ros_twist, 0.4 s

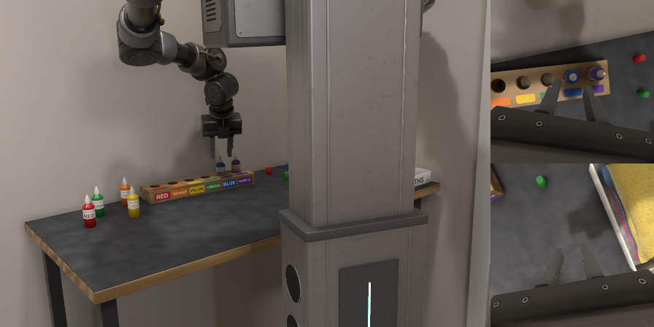R 455 -222 128, 21 1 -98, 7 -100 0, 30. L 608 36 106, 38 -4 -93, -10 -99 0, 38. Base. Camera -845 392 425, 93 -27 -23, -29 -96 -4

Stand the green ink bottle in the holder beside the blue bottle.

right_twist: {linear: {x: 0.000, y: 0.000, z: 0.000}, angular: {x: 0.00, y: 0.00, z: 0.00}}
right_gripper: {position: 0.030}
left_twist: {linear: {x: -0.037, y: 0.082, z: 0.034}, angular: {x: 0.00, y: 0.00, z: 0.00}}
left_gripper: {position: 0.038}
cmd_vel: {linear: {x: 0.000, y: 0.000}, angular: {z: 0.000}}
